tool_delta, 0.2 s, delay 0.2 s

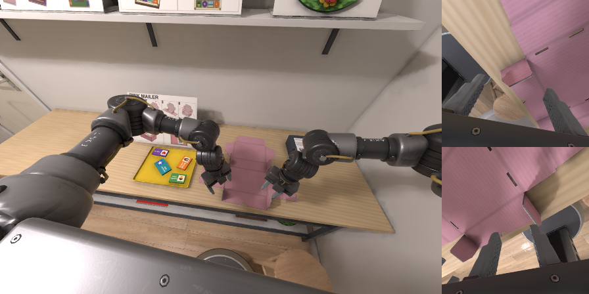R 204 590 270, -25 97 1, 79 21 -58, 42. L 0 598 303, 18 98 -2, 79 -14 60, 84. Base. Head 11 49. Camera 700, 0 75 66, 100 0 0

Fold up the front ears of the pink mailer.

R482448510505494563568 L497502500502502444500 B500500500
